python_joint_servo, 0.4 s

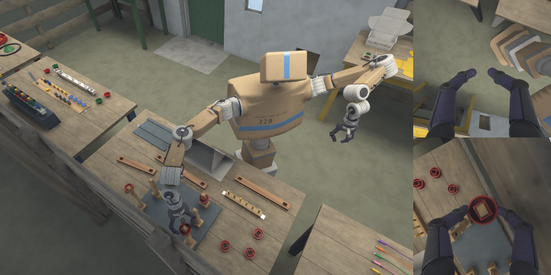R joints 111 62 -112 47 -71 20 160, 478 -616 1119, 42 7 -91, 15 -99 -1, 50, tips 0 -32 146, 0 34 146. L joints 144 36 -117 126 -73 37 -127, 308 261 1203, 2 4 -100, -53 -85 -5, 20, tips 0 19 146, 0 -18 147. Torso joints 620. Base. Camera 828 -575 2200, -60 15 -79, 28 96 -4
right.servo_j([1.941, 1.090, -1.956, 0.816, -1.232, 0.341, 2.787])
right.gripper.move(0.050)
right.move_thumb(0.000, -0.032, 0.146)
right.move_index(0.000, 0.034, 0.146)
left.servo_j([2.519, 0.620, -2.048, 2.197, -1.272, 0.641, -2.215])
left.gripper.move(0.020)
left.move_thumb(0.000, 0.019, 0.146)
left.move_index(0.000, -0.018, 0.147)
torso.move(0.620)
base.move(0.000, 0.000, 0.000)

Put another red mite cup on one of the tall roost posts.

right.servo_j([1.910, 1.105, -1.941, 0.839, -1.205, 0.331, 2.800])
right.gripper.move(0.035)
right.move_thumb(0.000, -0.021, 0.144)
right.move_index(0.000, 0.016, 0.143)
left.gripper.move(0.021)
left.move_index(0.000, -0.019, 0.147)
